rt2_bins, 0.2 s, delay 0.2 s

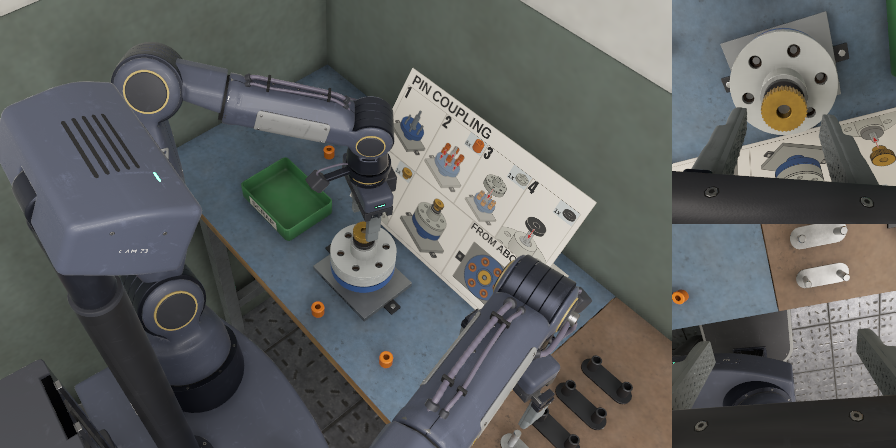R 352 -230 276, 0 0 -100, 0 -100 0, 110. L 410 137 186, 0 0 -100, 27 96 0, 56. Base. Camera -32 -420 1133, 34 49 -80, 82 -57 0

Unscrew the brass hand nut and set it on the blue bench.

0 128 128 128 128 128 128 0 128 128 124 128 128 128 126 128 128 128
